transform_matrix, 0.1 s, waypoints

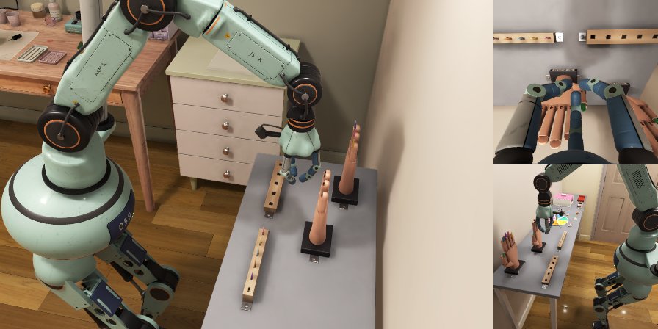R 493 85 172, 1 0 -100, 47 88 0, 13, tips 0 -15 147, 12 7 146, -12 7 146. Base. Camera 588 -789 938, -19 74 -64, 97 25 1
matrix: -0.880 0.475 0.009 0.493 0.475 0.880 -0.002 0.085 -0.009 0.002 -1.000 0.172; gripper: 0.013; thumb: 0.000 -0.015 0.147; index: 0.012 0.007 0.146; middle: -0.012 0.007 0.146
base: 0.000 0.000 0.000

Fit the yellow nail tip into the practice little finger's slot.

matrix: -0.876 0.483 0.005 0.453 0.483 0.876 0.005 0.047 -0.002 0.007 -1.000 0.133; gripper: 0.018; thumb: 0.000 -0.017 0.147; index: 0.015 0.009 0.147; middle: -0.015 0.008 0.147
